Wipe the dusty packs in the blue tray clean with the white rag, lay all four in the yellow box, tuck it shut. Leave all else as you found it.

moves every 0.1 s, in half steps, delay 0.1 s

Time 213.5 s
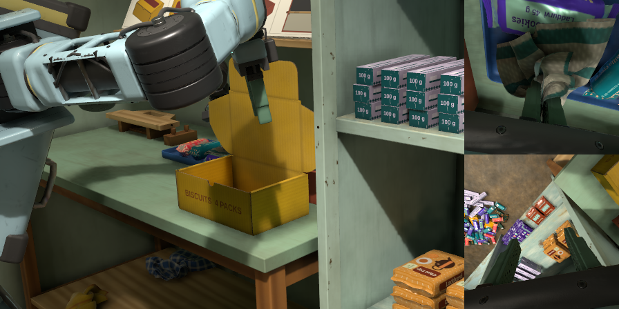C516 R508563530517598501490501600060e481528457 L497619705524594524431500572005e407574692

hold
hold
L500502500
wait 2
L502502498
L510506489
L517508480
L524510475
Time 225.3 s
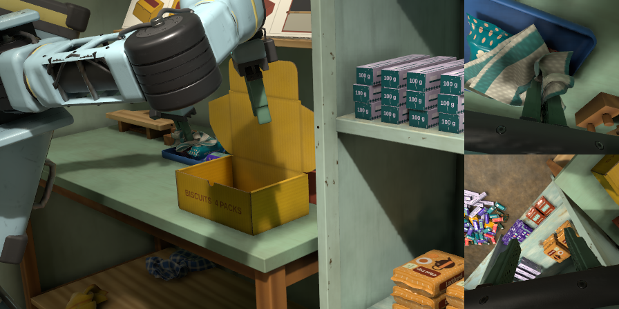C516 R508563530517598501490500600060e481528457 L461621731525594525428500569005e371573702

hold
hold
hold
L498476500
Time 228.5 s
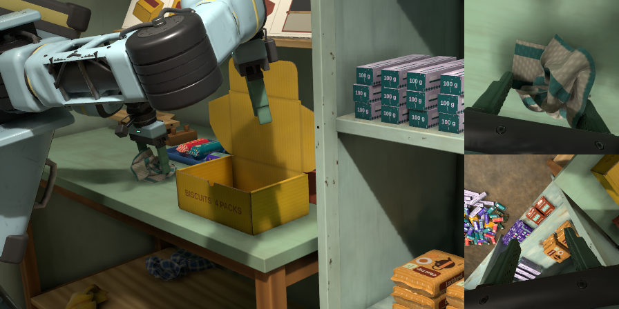C516 R508564530517598501490501600060e481528457 L443627682513598511435500576075e362576700

hold
hold
L502464500500500500510
L502428500500500500521
L505408505
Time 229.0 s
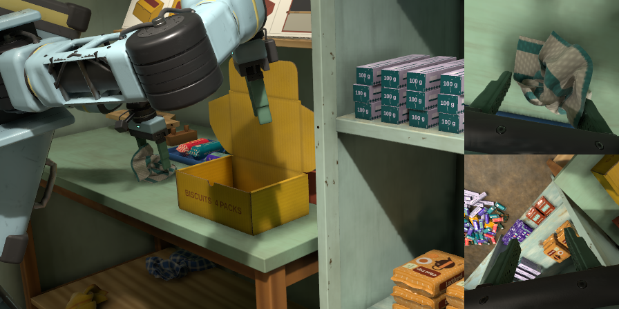C516 R508564530517598501490501600060e481528457 L443621682514598511435500576086e362576701

L515408510500500502510
L535416525497500504500e549480511
L553432540497500504500e559472513
L565448552497500506500e565466512
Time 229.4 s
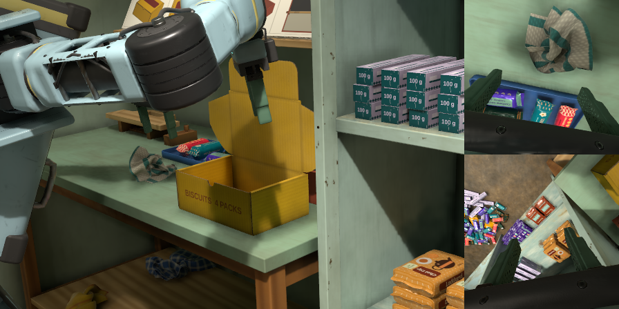C516 R508564530517598501490501600060e481528457 L448602686512599510435500576103e369571703

L570458557495500505505e568466506
L572462557495500503500e568462504
L570464557497500504500e569466498
L561470550497500504500e559466497
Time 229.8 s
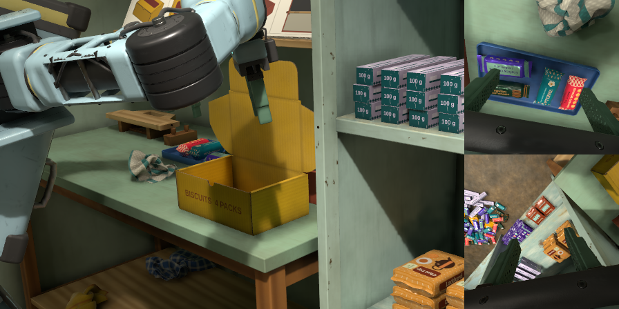C516 R508564530517598501490501600060e481528457 L463593698508599507435500576108e384563705

L547476537e547470497
L525488520e525484498
hold
L500500502
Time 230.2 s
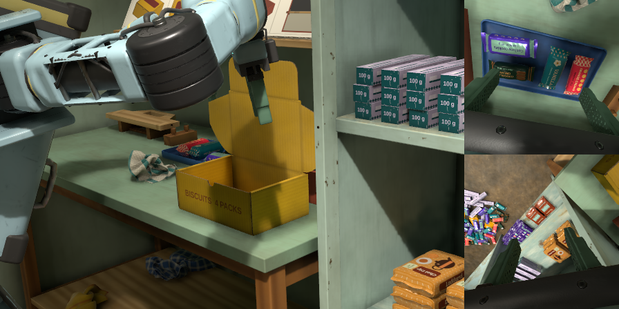C516 R508564530517598501490501600060e481528457 L472589704507600505435500576108e394557704

hold
hold
hold
L498522514502502498485
L494546529505504497464
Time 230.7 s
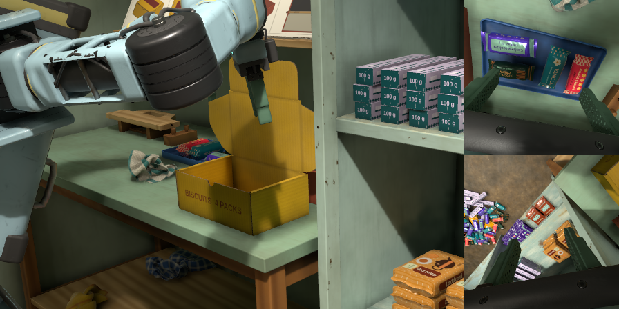C516 R508564530517598501490501600060e481528457 L471589705507600506435500576108e394557704

L488562539505504495500
L490562541505506493471
L491554533505506493500
L494540525505504495500
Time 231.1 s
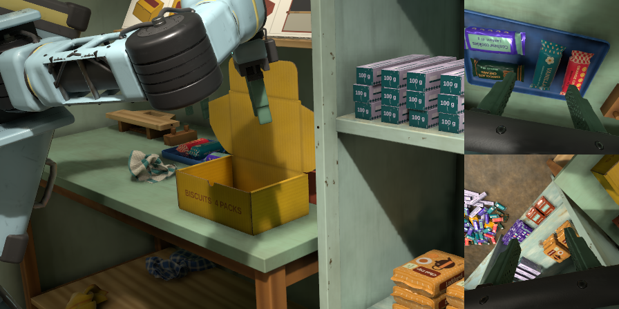C516 R508564530517598501490501600060e481528457 L470600712511599509438500578062e388561705

L498520514
L499508504
hold
hold
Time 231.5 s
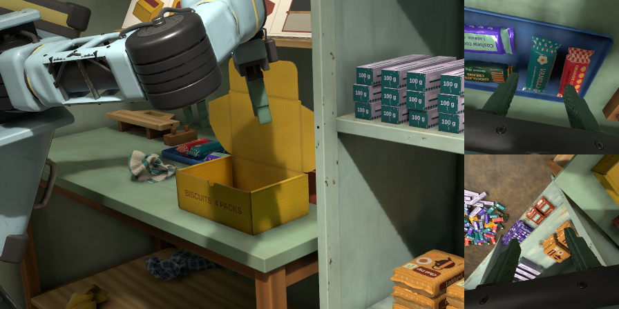C516 R508564530517598501490501600060e481528457 L469606715514599510439500579061e385562705

L513532508500498500496
L524566518500498500495
L524578516500498500500
L518570513502498498495
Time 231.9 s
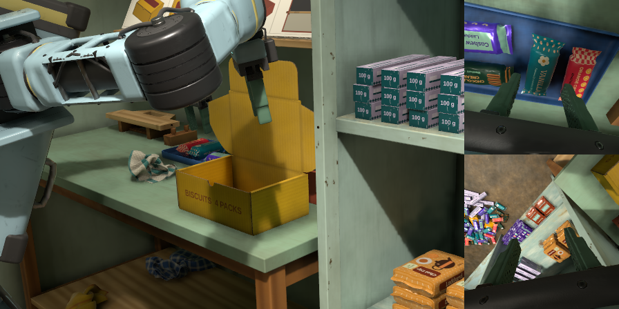C516 R508564530517598501490501600060e481528457 L472613717513599510438500579056e388565703

L513562510
L507552507500500500495
L504530503
L502512500500500500495
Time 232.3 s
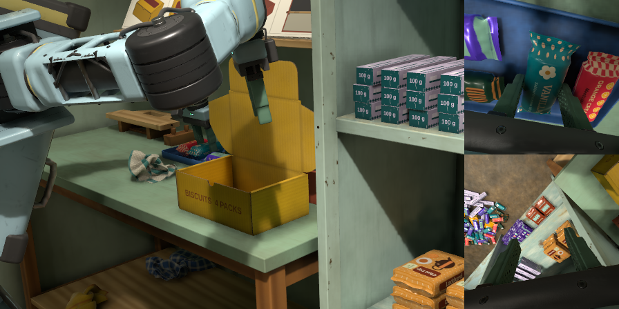C516 R508564530517598501490501600060e481528457 L475626719514598511438500578046e391570700

hold
L500500500
L500500500500500500495
hold
L500494500
L498464498500500500505e494480511
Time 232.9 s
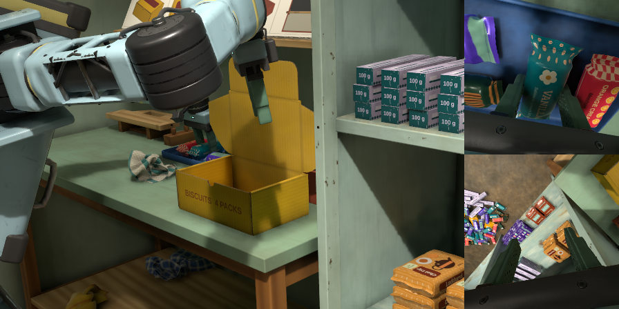C516 R508564530517598501490501600060e481528457 L475628719513599511438500578044e391570700

L495432491
L481430463500498500500
L466446432
L456460415500496500500
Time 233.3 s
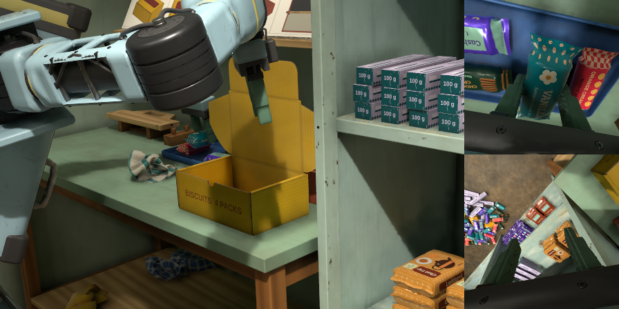C516 R508564530517598501490501600060e481528457 L473617716514598511437500578044e388566703

L453466410498496500500
L451472412498498502500
L446474413498498502500
L444474413
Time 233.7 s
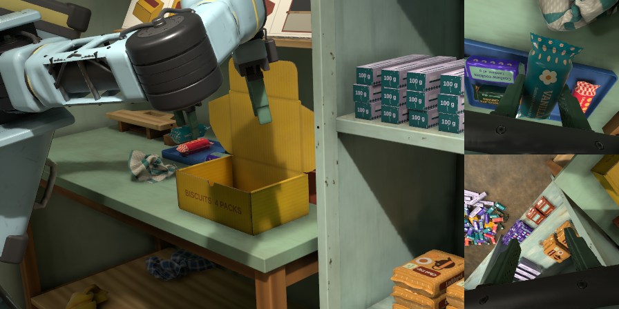C516 R508564530517598501490501600060e481528457 L463609698514598512436500577044e380564705

L442474412
L446476413e490492502
L457480407498500502500
L490484403
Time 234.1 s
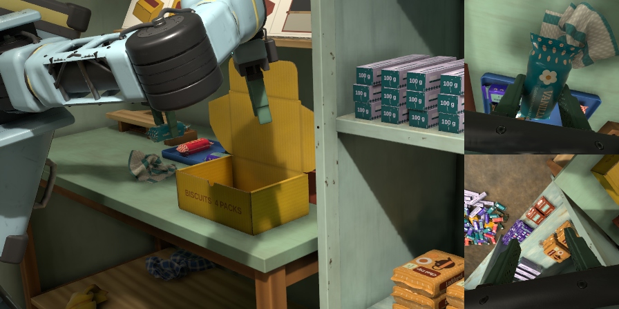C516 R508564530517598501490501600060e481528457 L451603679514598512435500576044e375563706

L521490402e584526478
L547494406e605504477
L558496412e609482476
L561498414498500502500e607470472
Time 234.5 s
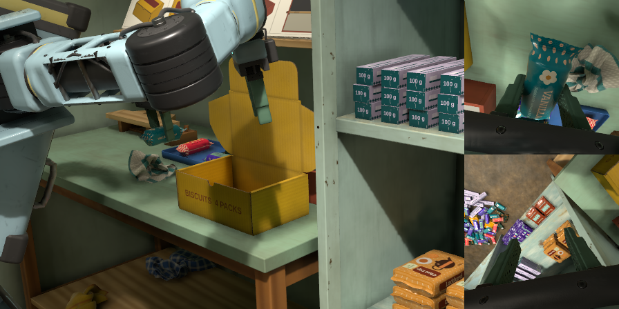C516 R508564530517598501490501600060e481528457 L453601659513598512435500576044e391566702

L563498416e603470463
L565498419e598470456
L567498419e591482447
L568500421e584496438
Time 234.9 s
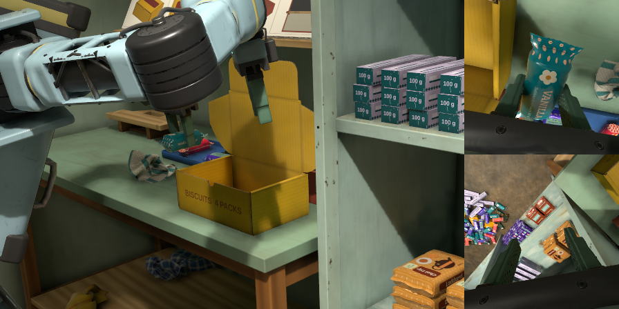C516 R508564530517598501490501600060e481528457 L467600640513599512435499576044e414560694

L570500422e577500431
L570500424500500498500
L572500424
L572500424
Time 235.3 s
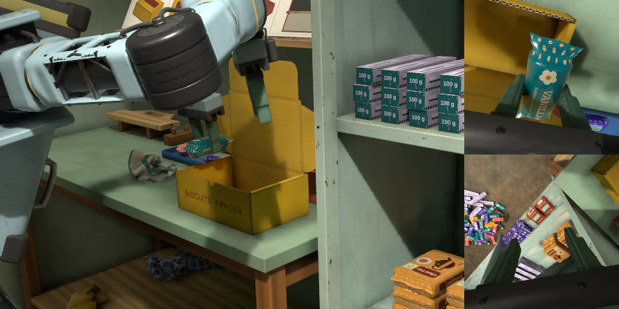C516 R508563530517598501490501600060e481528457 L482600623513599512435499576044e431559679

L572500424
L572500424
L570500428e543482413
L560500438e534480422
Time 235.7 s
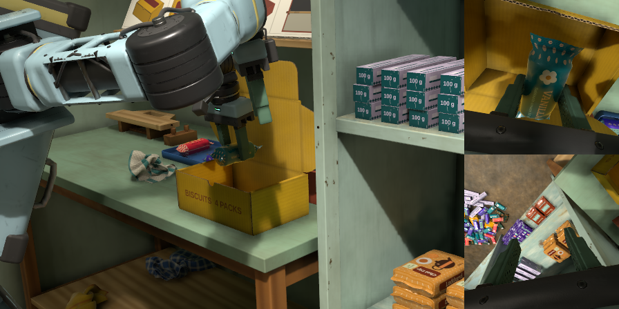C516 R508564530517598501490501600060e481528457 L498600606512599512435499576044e443558660

L548500451e524486437
L526502474
L509500493
hold
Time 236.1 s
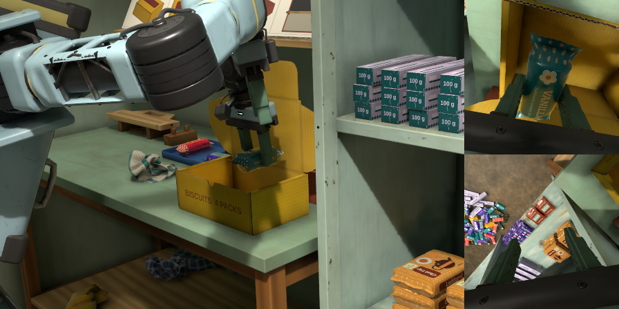C516 R508564530517599501490501600060e481528457 L508601595512599512435499576044e449555646

hold
L500532500
L500566500
L498586500
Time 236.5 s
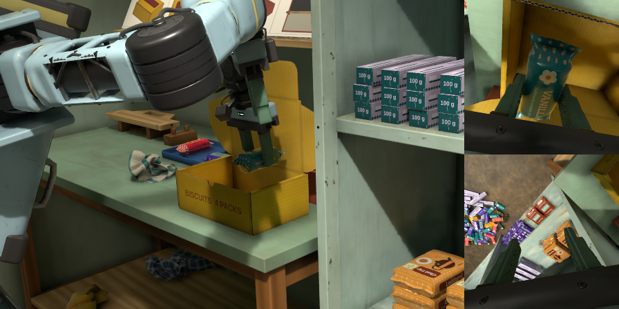C516 R508563530517598501490501600060e481528457 L508603596513598511435500576044e449556646

L500584500
L500572500
L500556500
L498544500e495514495
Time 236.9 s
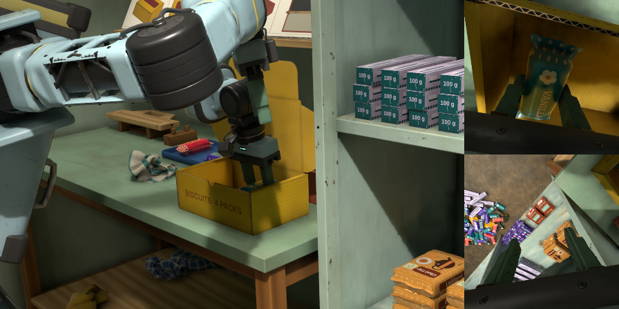C516 R508564530517598501490501600060e481528457 L508620596513599511435500576044e446565644

L498534500500500498510
L500518500500500500508
L500506500
hold
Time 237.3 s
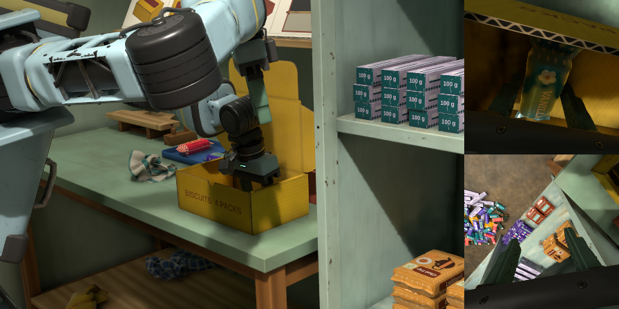C516 R508564530517598501490501600060e481528457 L508628596513598512435500576052e445568643

hold
hold
L500466500
L500432500
L502406500
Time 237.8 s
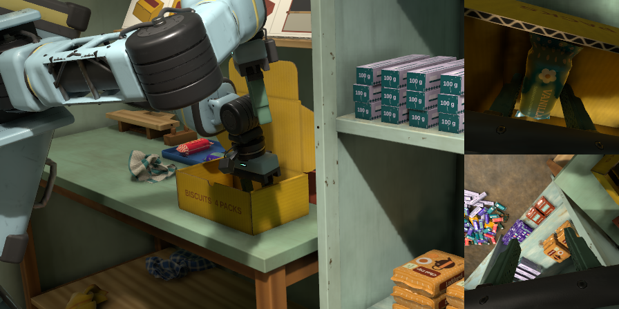C516 R508564530517598501490501600060e481528457 L508625596513599511435500576052e446566643

L497402506e511452520
L476418525
L452444549
L437472569
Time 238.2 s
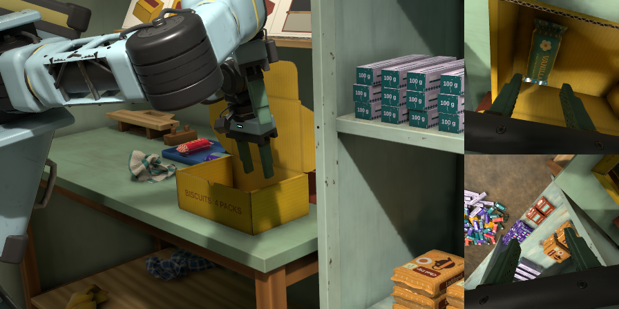C516 R508564530517599501490501600060e481528457 L506606598513598511435500576052e447558649

L428490578
L423502579e445510595
L423502581e440504592
L423502581
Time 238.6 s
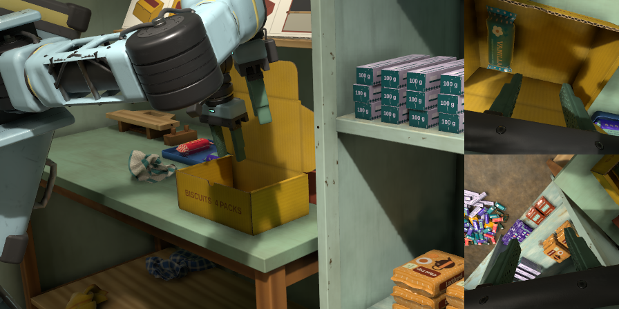C516 R508564530517598501490501600060e481528457 L491602614514598511435500576052e438559669

L423500581
L423500581
L425502582500500502503
L427502584e408490571
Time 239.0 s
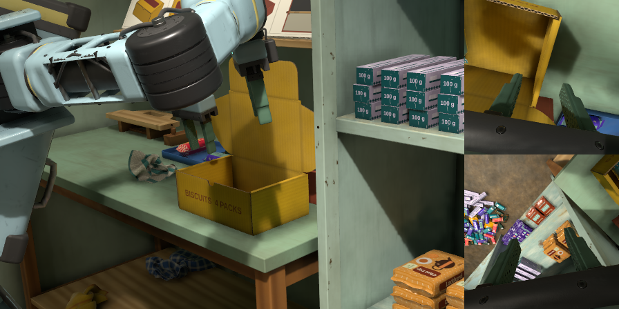C516 R508564530517598501490501600060e481528457 L475601631514598512435500576052e423560687

L429502584e403484566
L430502587e396482557
L432502587e391480550
L432502587
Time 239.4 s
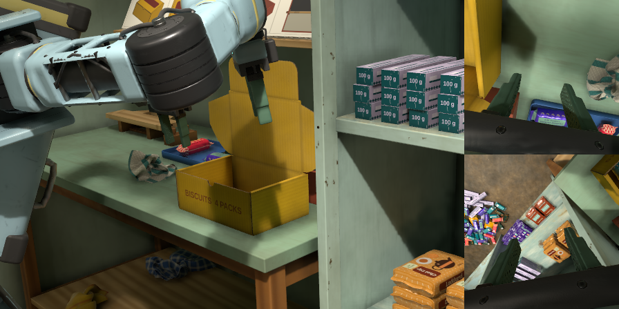C516 R508564530517598501490501600060e481528457 L460602650513598511435500576055e402557701

L434502587500500500503
L436500589502500500500
L442502590504498503500
L467504598507496507500
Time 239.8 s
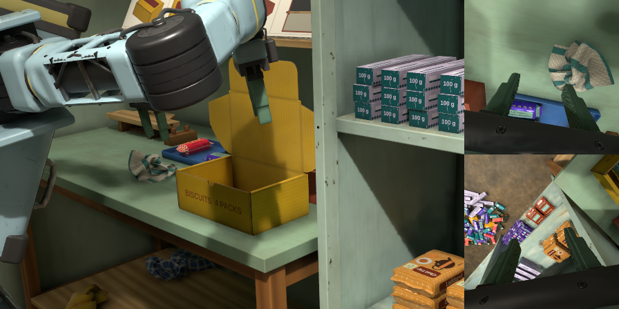C516 R508564530517598501490501600060e481528457 L445602669513598512435500576058e376551709

L496504607512494512500
L527506603518490517500
L550506599521488519500e565508498
L558506596520492517500
